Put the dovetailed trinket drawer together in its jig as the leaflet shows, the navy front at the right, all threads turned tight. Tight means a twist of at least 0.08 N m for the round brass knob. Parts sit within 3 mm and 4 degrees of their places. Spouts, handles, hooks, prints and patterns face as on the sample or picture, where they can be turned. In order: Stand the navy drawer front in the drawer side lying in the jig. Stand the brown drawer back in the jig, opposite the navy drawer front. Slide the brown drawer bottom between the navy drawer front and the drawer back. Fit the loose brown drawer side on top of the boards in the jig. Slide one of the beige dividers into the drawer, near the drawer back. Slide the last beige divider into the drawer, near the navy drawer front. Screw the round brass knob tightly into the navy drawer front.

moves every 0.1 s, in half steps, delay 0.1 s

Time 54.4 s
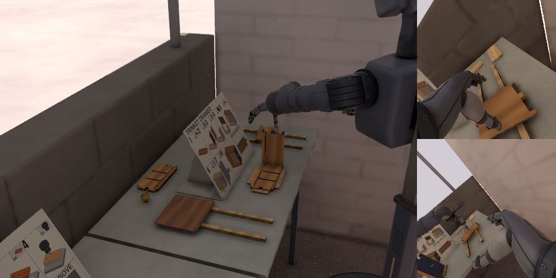C526 R651696714406522473471497596096t515488623i521606624m503606625r487606622l472603603e754684644 L556714729491600502594509468096t515512623i521394624m504394625r488393621l472396602e555656645

L516506492508500479500
L508504496506500489500
hold
hold
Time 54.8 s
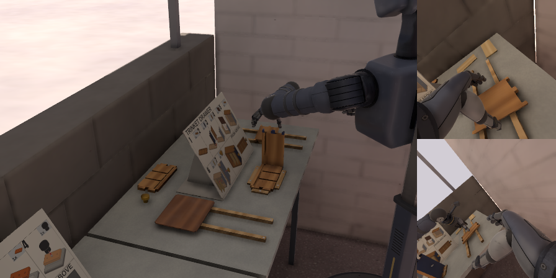C526 R651696714406522473472497596096t515488623i521606624m503606625r487606622l472603603e754684644 L559715728501600507595501468096t515512623i521394624m504394625r488393621l472396602e552658641

hold
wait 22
L501520498501500498500
L501538496e504510498
L500538497
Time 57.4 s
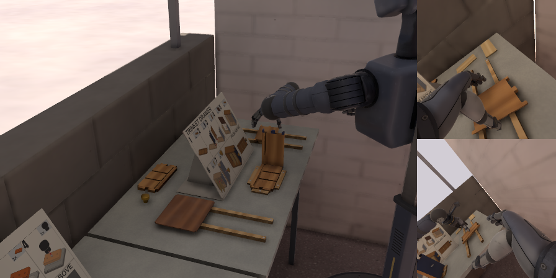C526 R651696714406522473472497596096t515488623i521606624m503606625r487606622l472603603e754684644 L559717728502600507595500468096t515512623i521394624m504394625r488393621l472396602e552659641

L500526500500500500500
L502522501
L502518501
hold
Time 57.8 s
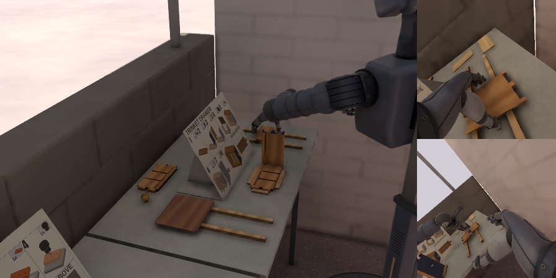C526 R651697714406522473472497596096t515488623i521606624m503606625r487606622l472603603e754684644 L559725728502600507595500468096t515512623i521394624m504394625r488393621l472396602e554661641

L500502500
hold
hold
Lt500490502i500508502m500504500r500505500l500503502
Lt500489502i500510502m500505500r500506500
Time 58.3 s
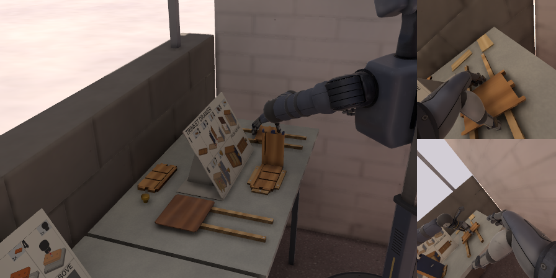C526 R651697714406522473472497596096t515488623i521606624m503606625r487606622l472603603e754684644 L559725728502600507595500468096t515512623i521394624m504394625r488394621l472396602e555661641

Lt500490501i500509501m500505500r500506500l500503502
Lt500499500i500503500m500505500r500506500l500504502
Li500499500m500505500r500506500
Lm500505500r500506500l500503501
